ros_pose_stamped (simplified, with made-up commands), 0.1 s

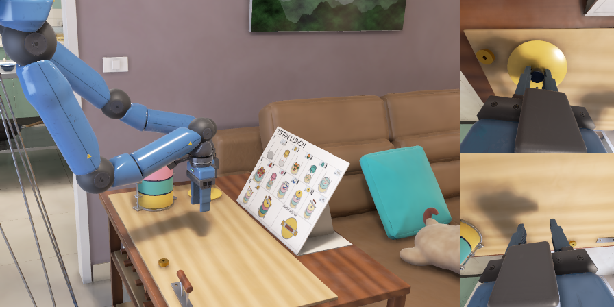R 519 -141 917, 0 0 -100, 7 -100 0, 51. L 649 157 834, 0 0 -100, -20 -98 0, 27. Base. Camera 3 -1484 1539, 39 87 -31, 91 -40 3
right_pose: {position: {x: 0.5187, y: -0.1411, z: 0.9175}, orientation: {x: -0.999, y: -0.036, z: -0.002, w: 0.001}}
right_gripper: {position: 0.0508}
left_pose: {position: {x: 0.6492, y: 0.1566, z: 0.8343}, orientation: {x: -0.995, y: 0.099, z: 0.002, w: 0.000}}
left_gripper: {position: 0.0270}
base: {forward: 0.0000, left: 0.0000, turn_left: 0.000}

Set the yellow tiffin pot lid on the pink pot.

right_pose: {position: {x: 0.5190, y: -0.1411, z: 0.9191}, orientation: {x: -0.999, y: -0.036, z: -0.002, w: 0.001}}
left_pose: {position: {x: 0.6495, y: 0.1566, z: 0.8369}, orientation: {x: -0.995, y: 0.099, z: 0.002, w: 0.000}}
left_gripper: {position: 0.0188}
base: {forward: 0.0001, left: 0.0000, turn_left: 0.000}
